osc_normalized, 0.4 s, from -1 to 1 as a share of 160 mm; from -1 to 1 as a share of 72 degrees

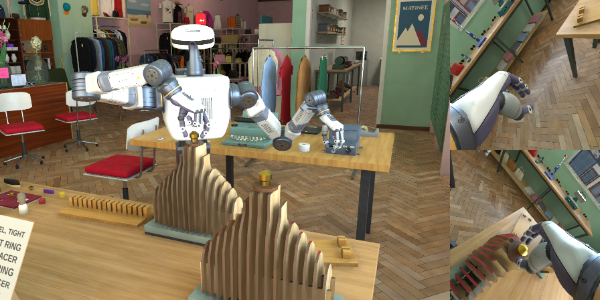R 558 -81 360, 0 0 -100, 31 95 0, 40, tips 15 20 124, 24 74 125, 6 74 125, -10 40 66, -21 39 60. L 284 546 207, 0 0 -100, -88 -47 0, 23, tips 15 -28 124, 23 -66 126, 6 -66 125, -10 -40 66, -22 -39 60. Base. Camera 1807 -250 637, -94 20 -26, 21 98 -1

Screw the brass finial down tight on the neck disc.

[0.001, 0.000, -0.002, -0.001, -0.003, 0.625, 0.17, 0.000, 0.000, 0.000, 0.000, 0.000, 0.000, 0.000, 0.000, 0.000, 0.000, 0.000, 0.000, 0.000, 0.000, 0.000, 0.000, 0.000, 0.000, 0.000, 0.000, 0.000, 0.52, 0.000, 0.000, 0.000, 0.000, 0.000, 0.000, 0.000, 0.000, 0.000, 0.000, 0.000, 0.000, 0.000, 0.000, 0.000, 0.000, 0.000, 0.000]
